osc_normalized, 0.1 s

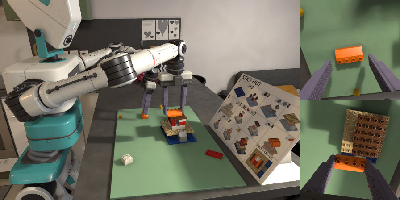R 548 -90 1050, -1 0 -100, 100 9 -1, 62. L 445 161 955, -21 0 -98, 1 -100 0, 79. Base. Camera 353 -867 1415, 11 92 -37, 99 -13 -2

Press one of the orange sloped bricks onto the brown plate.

[0.061, 0.099, -0.020, 0.000, 0.000, 0.000, 0.18, 0.000, 0.000, 0.000, 0.000, 0.000, 0.000, -0.24, 0.000, 0.000, 0.000]
